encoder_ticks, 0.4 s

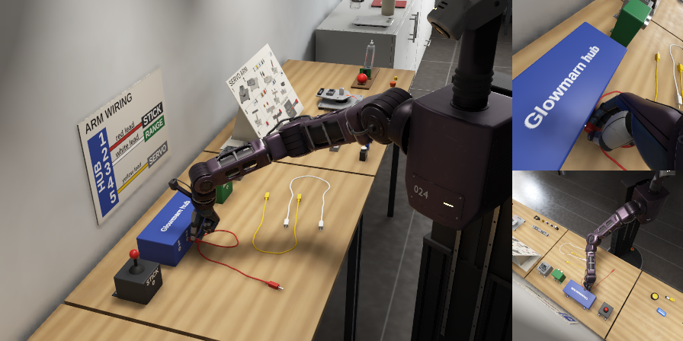R joints -11 61 5 66 55 -71 136, 304 -600 46, 52 8 -85, -76 -41 -50, 6, tips 12 31 104, 21 50 105, 6 51 104, -9 36 47, -19 35 43. Torso joints 771. Base. Camera 971 541 1003, -53 -68 -50, -78 63 -4
1926,2747,2105,2794,2675,1236,3597,6,12,31,104,21,50,105,6,51,104,-9,36,47,-19,35,43,771,0,0,2048

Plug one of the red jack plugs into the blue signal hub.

1995,2742,2076,2734,2666,1237,3561,0,19,68,81,16,29,95,4,32,94,-8,35,47,-18,35,42,771,0,0,2048
